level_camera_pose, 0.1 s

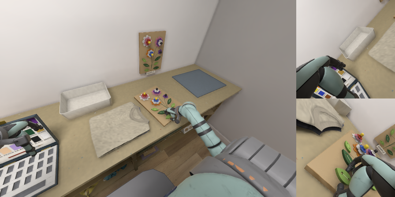R 175 590 414, 0 100 0, -59 0 81, 20, tips 14 16 91, 15 59 91, 6 37 52. L -368 355 143, 0 100 0, 50 0 -87, 81, tips 13 10 103, 18 -89 104, 3 -90 105. Base. Head -30 40. Camera 608, 3 70 71, 100 -5 0
R544648353500600500441500581020t500500500i500500500m500500500 L408589286500600500550500413081t500500500i500500500m500500500 B500500500 E500500

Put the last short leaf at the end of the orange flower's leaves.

R544646354500600500441500581020t500501500i500503500
